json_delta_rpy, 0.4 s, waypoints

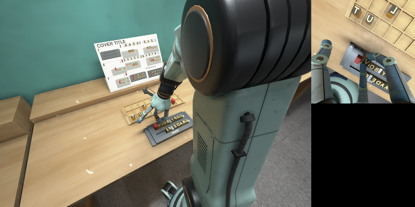R 290 -183 82, 19 13 -97, -38 -90 -20, 68, tips 0 -87 145, 17 10 148, -15 9 147. Base. Camera 27 146 577, 45 -57 -69, -78 -62 0

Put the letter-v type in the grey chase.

{"arm": {"position": {"x": -61.0, "y": 19.9, "z": -8.8}, "rotation": {"roll": -1.3, "pitch": -3.1, "yaw": -0.6}, "grip": 0.37, "thumb": {"thumb_x": 0.0, "thumb_y": -0.2, "thumb_z": -0.1}, "index": {"index_x": -8.3, "index_y": -1.2, "index_z": -2.7}, "middle": {"middle_x": 7.9, "middle_y": -1.2, "middle_z": -3.1}}}
